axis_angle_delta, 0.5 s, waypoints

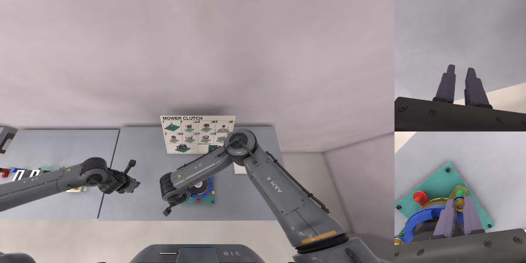R 190 80 107, 0 -1 -100, 42 91 -1, 16. L 239 326 158, 0 0 -100, -50 -87 0, 20. Base. Head 0 67. Camera 218 0 901, 39 0 -92, 0 -100 0

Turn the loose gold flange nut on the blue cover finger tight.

right position: 0.1 0.0 0.0; rotation: 0.00 -0.01 -1.00 56.4; gripper: 0.0
left position: 0.0 0.0 0.0; rotation: -0.97 0.25 0.07 0.8
base: 0.0 0.0 0.0
